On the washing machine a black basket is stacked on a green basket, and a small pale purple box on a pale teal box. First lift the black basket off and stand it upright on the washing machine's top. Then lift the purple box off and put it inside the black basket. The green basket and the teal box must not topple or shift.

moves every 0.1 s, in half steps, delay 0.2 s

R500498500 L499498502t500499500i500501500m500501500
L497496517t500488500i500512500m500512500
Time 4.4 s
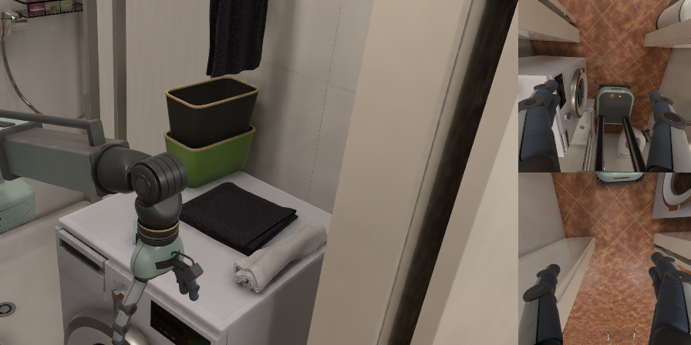C528 R426664356500600500562500578126t500425646i512574647m488574647e407608371 L479657422500600500438500422126t500575645i512426647m488426647e460603437

L494494541i500512500m500512500
R499498502 L492492570503500499500t500490500i500511500m500511500
L488490591t500493500i500511500m500511500
L487486612504500498500t500494500i500511500m500511500
L484486624504500498500t500494500i500511500m500511500
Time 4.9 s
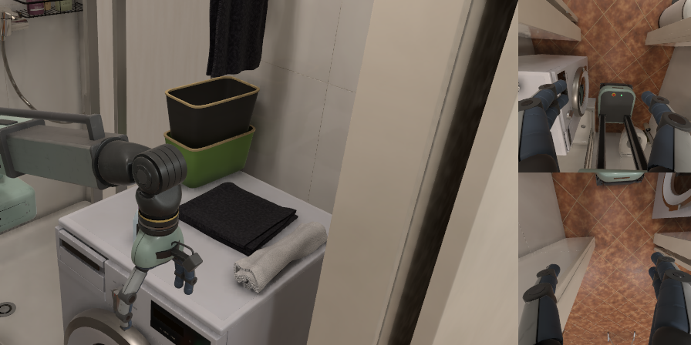C528 R426664356500600500562500578126t500425646i512574647m488574647e407608371 L478657429500600501438501422106t500562646i512440647m488440647e459602442

L484486636504500498500t500494500i500511500m500511500
L483486638506500499500t500493500i500511500m500511500
L482484639507500497500t500492500i500511500m500511500
L483484638507498497500t500491500i500512500m500512500
L482484639508498495500t500491500i500512500m500512500
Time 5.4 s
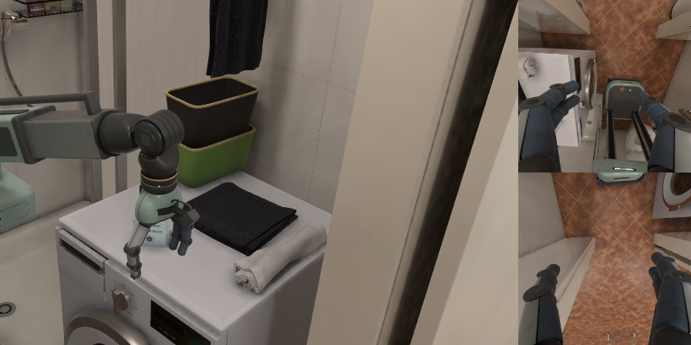C528 R426664356500600500562500578126t500425646i512574647m488574647e407608371 L475654456502600503438503422078t500552646i512457647m488457647e453601464

L482484639508500495500t500491500i500506500m500506500
L482486639508500495500t500491500i500506500m500506500
L483486638509500496500t500489500
L481486637509500496500t500492499i500501499m500501499
L481486637510500495500t500491498i500509498m500509498
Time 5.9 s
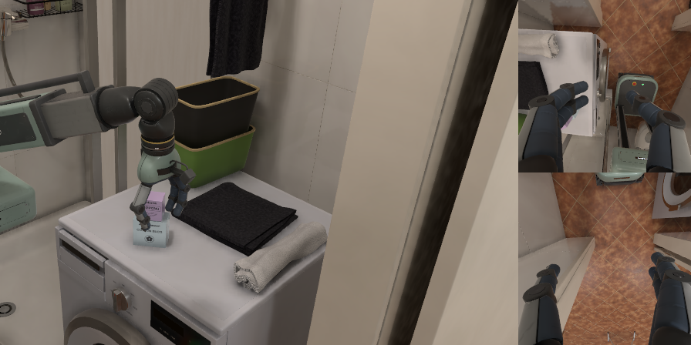C528 R426664356500600500562500578126t500425646i512574647m488574647e407608371 L471651486505600507438509422052t500539646i512469647m488469647e446600487

L480484638510500495500t500495500i500501500m500501500
L482486639511500493500t500491498i500507499m500507499
L483486638511500493500t500500501i500497501m500497501
L481486637511500493500
L481486637512500491500t500503501
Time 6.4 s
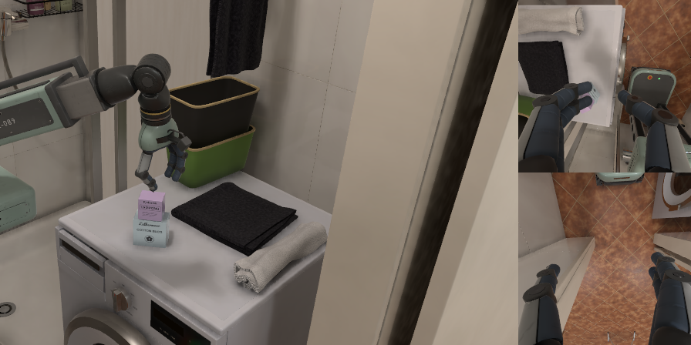C528 R426664356500600500562500578126t500425646i512574647m488574647e407608371 L467648519510598515439518423034t500526645i512476646m488476646e438599512

L481486637514502490500
L481486637515502488500
L480486638515502488500
L480486638516500489500
L481486637517500487500
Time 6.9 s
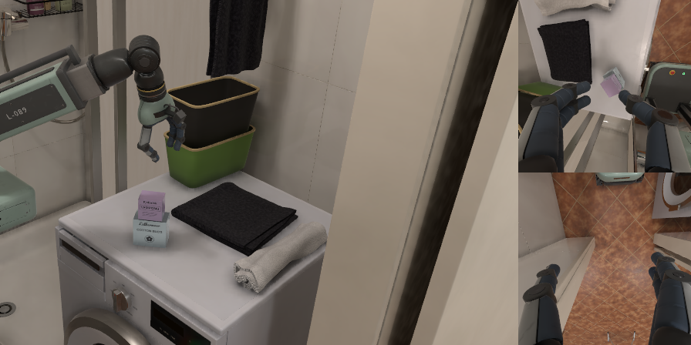C528 R426663356500600500562500578126t500425646i512574647m488574647e407608371 L464646545516596522440528425040t500529646i512472647m488472647e432598528

L484486636518502486500
L483484638518502486500
L483484638518502486500
L486484637519502484500
L486486637521502482500
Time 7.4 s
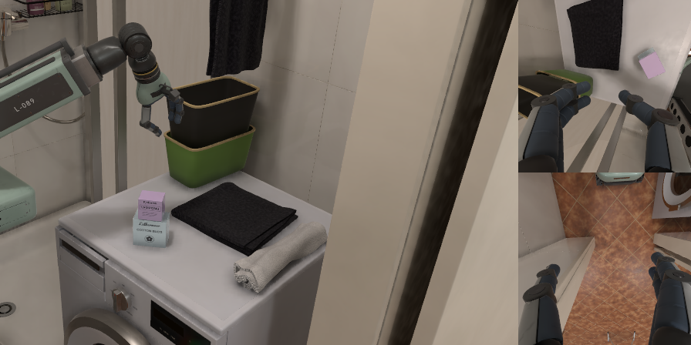C528 R426663356500600500562500578126t500425646i512574647m488574647e407608371 L460643575526591533442542430040t500529646i512472647m488472647e424599545

L487486635521504482500
L488486636523504481500
L490486637524504480500
L492486631523504479500
L493486621522504480500
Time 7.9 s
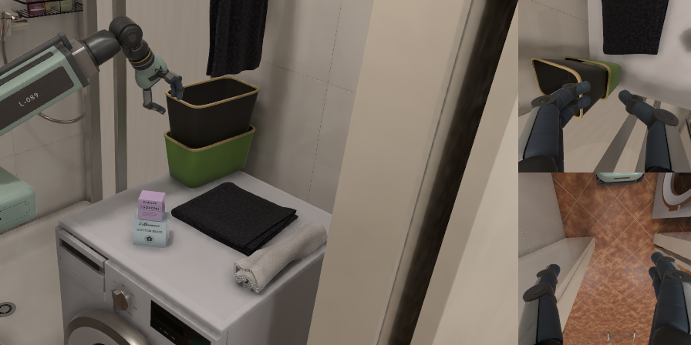C528 R426663356500600500562500578126t500425646i512574647m488574647e407608371 L457640608539580546448560440040t500529646i512472647m488472647e416602566

L495488603521504482500
L497490581517504484500
L498494553511502490500
L499496528
L499496509504500498500
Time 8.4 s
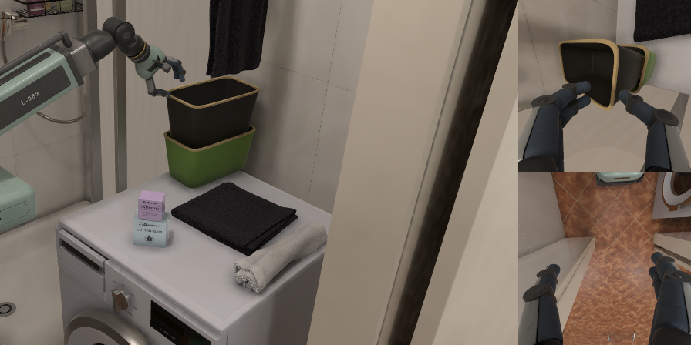C528 R426663356500600500562500578126t500425646i512574647m488574647e407608371 L457638628549569553454573449040t500529646i512472647m488472647e411605578

hold
hold
hold
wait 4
L509514494t500499500i500501500m500501500
L514534492t500494499i500505499m500505499
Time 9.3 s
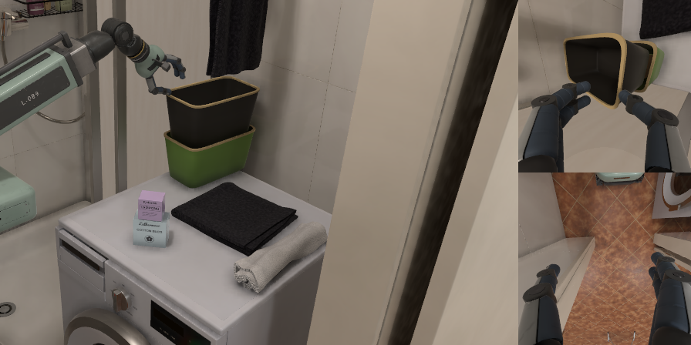C528 R426663356500600500562500578126t500425646i512574647m488574647e407608371 L457637630550567555455574451040t500529646i512472647m488472647e410606580

L519550495t500497500i500503500m500503500
L516556501t500493499i500506499m500506499
L514558504t500501500i500500501m500500501
L510558506i500499500m500499500
L509550508
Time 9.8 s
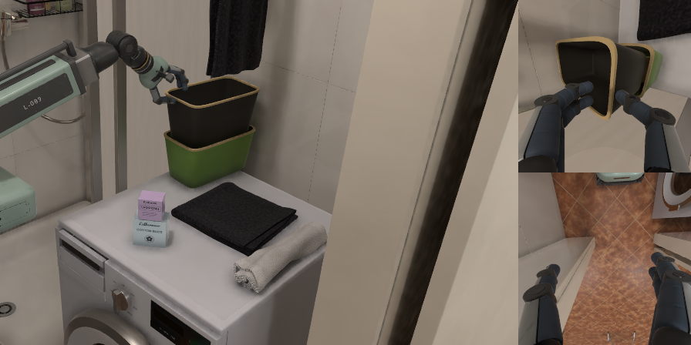C528 R426663356500600500562500578126t500425646i512574647m488574647e407608371 L460646630550567555455574451030t500524645i512477646m488477646e412611579

L507542507
L504526505
L502512501
hold
hold
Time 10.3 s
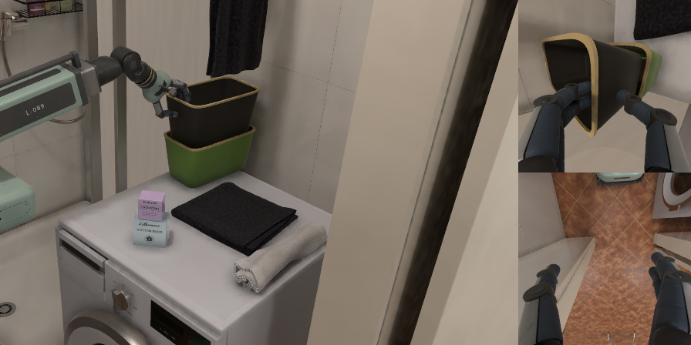C528 R426663356500600500562500578126t500425646i512574647m488574647e407608371 L461656632550567555455574451034t500526645i512475647m488475647e414620581

hold
Lt500496500i500505500m500505500
hold
Lt500496500i500505500m500505500
Lt500496500i500505500m500505500
Lt500496500i500505500m500505500
Lt500496500i500505500m500505500
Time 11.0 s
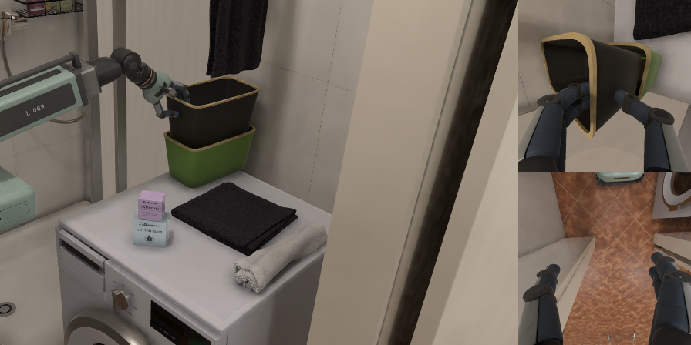C528 R426663356500600500562500578126t500425646i512574647m488574647e407608371 L461656632550567555455574451026t500523645i512479647m488479647e414620581

Lt500496500i500505500m500505500
Lt500496500i500505500m500505500
Lt500496500i500505500m500505500
Lt500496500i500505500m500505500
Lt500496500i500505500m500505500
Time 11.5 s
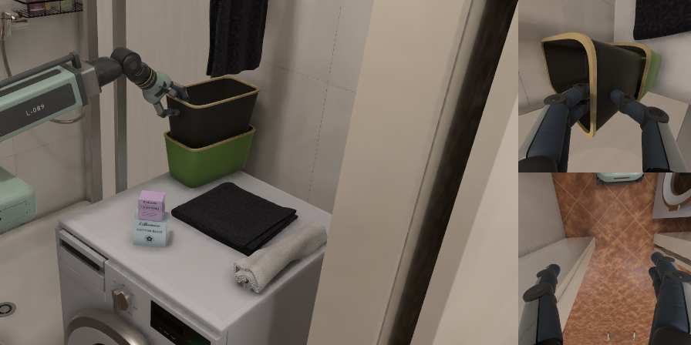C528 R426663356500600500562500578126t500425646i512574647m488574647e407608371 L461656632550567555455574451013t500517645i512486647m488486647e414620581

Lt500501500i500503500m500505500
Lt500497498i500503498m500503498
Lt500489495i500508496m500508496
Lt500482492i500513494m500512494
Lt500482492i500513494m500513494
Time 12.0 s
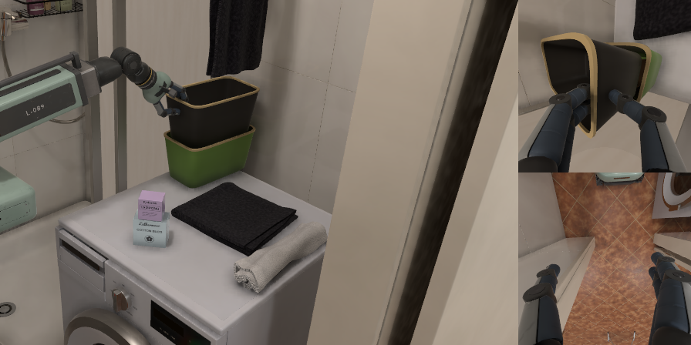C528 R426663356500600500562500578126t500425646i512574647m488574647e407608371 L461656632550567555455574451006t500514645i512491647m488491647e414620581

Li500513494
Li500514494m500514494
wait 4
L498496499
hold
hold
L498480499
L498460499
L499440497
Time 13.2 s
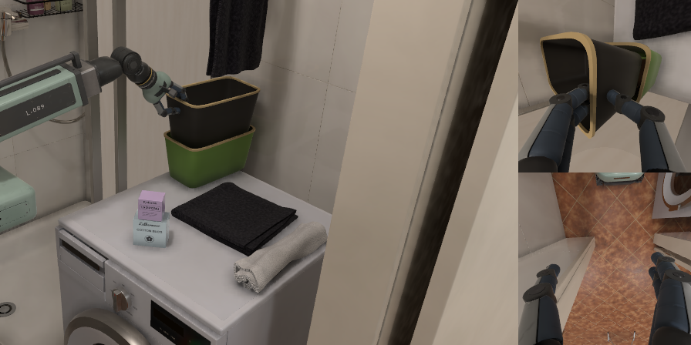C528 R426663356500600500562500578126t500425646i512574647m488574647e407608371 L461656632550567555455574451003t500512644i512492646m488492646e414620581

L501426491501504498500
L505430477501512498500
L507440462501520498500
L510458445501530498500
L513470433501538498500
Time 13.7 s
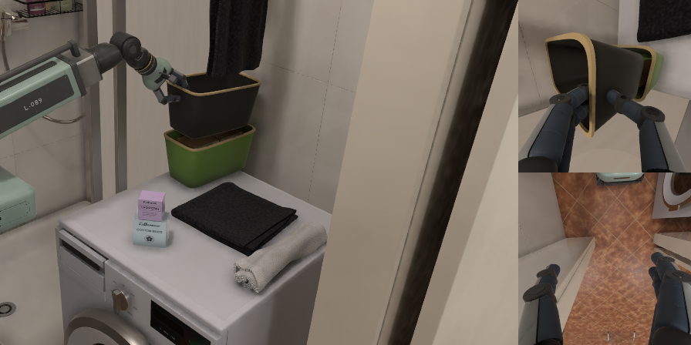C528 R426663356500600500562500578126t500425646i512574647m488574647e407608371 L462643630552567552453574452003t500512644i512491647m488492647e413609580

L516478425501544498500
L517478419501548498500
L517480419501548498500
L517484419501548498500
L517486419501548498500
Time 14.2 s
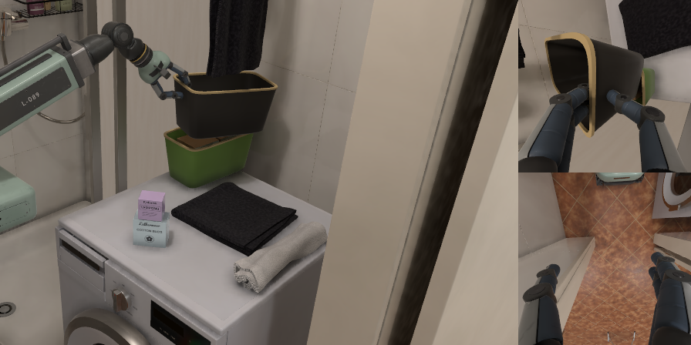C528 R426663356500600500562500578126t500425646i512574647m488574647e407608371 L465638617564567538442574465003t500512644i512491647m488492647e410606577

L516488421501548498500
L518490422501548498500
L518492422499548497500
L518494422499548497500
L518498422499548497500
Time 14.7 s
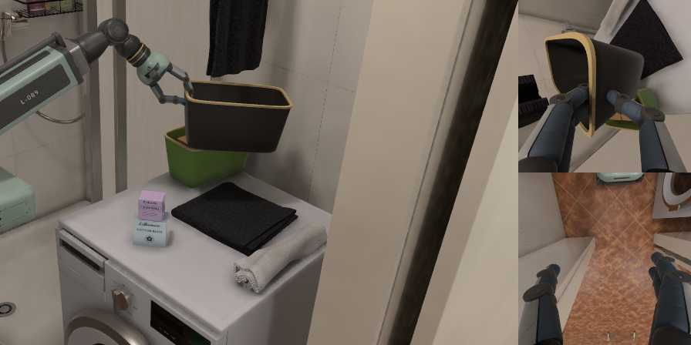C528 R426663356500600500562500578126t500425646i512574647m488574647e407608371 L469636599572568514434574488003t500512644i512491647m488491647e409605574

L517502423501548498500
L516508425498548499500
L517514428498548499500i500514493m500515492
L515520430498548499500
L515528430499548497500
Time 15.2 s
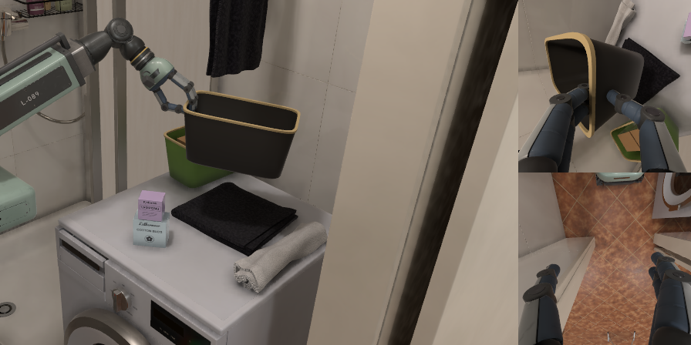C528 R426663356500600500562500578126t500425646i512574647m488574647e407608371 L473637581572567485434574514003t500512644i512491647m488491647e413605574

L513540433499548497500
L511552436499548497500
L511562441498548499500
L509566444498546499500
L507570448500546500500
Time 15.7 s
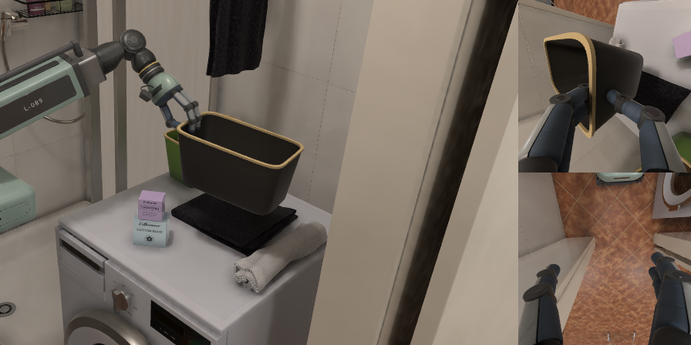C528 R426663356500600500562500578126t500425646i512574647m488574647e407608371 L476644567564567463442574534003t500512644i512491646m488492646e419610574

L503572453500548500500
L500572458498548499500
L498568466498544499500
L495564474498540499500
L494552482498532499500
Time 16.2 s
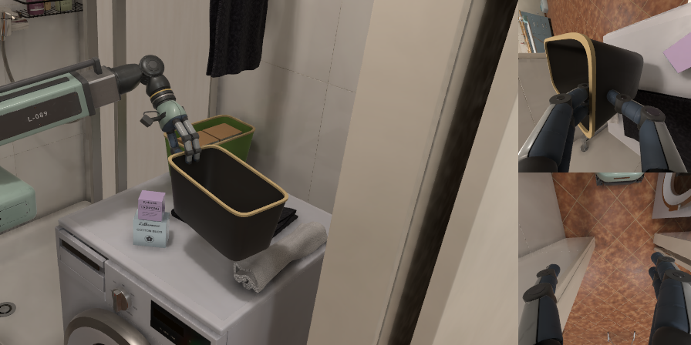C528 R426663356500600500562500578126t500425646i512574647m488574647e407608371 L477659556547568443456574552003t500512644i512491646m488492646e429622576

L493540489498524499500
L494522494498514499500
L498510496
hold
hold
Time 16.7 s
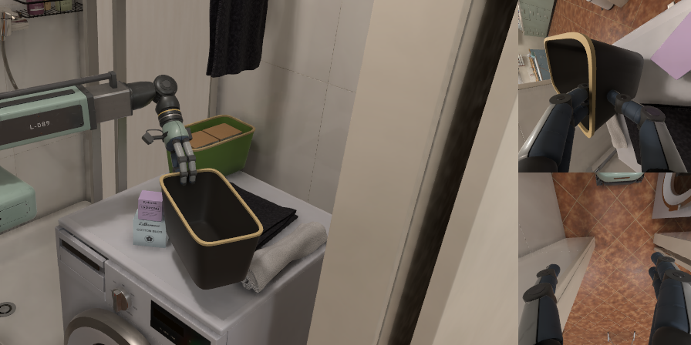C528 R426663356500600500562500578126t500425646i512574647m488574647e407608371 L476671552533567434469574560003t500512644i512491646m488492646e435631578

hold
L498514499
L498534499
L499554502
L499562502
